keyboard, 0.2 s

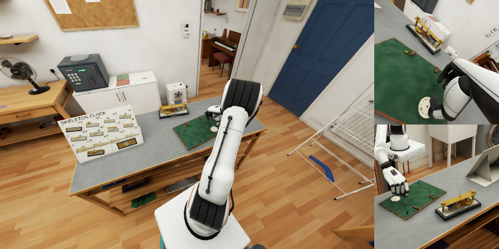R 196 719 726, 1 100 1, -49 -1 87, 33, tips 22 29 160, 22 104 161, 9 62 105, -14 57 94, -30 56 84. Camera 783, 0 72 70, 100 0 0

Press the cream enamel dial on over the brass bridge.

> d19 f8 s19 q2
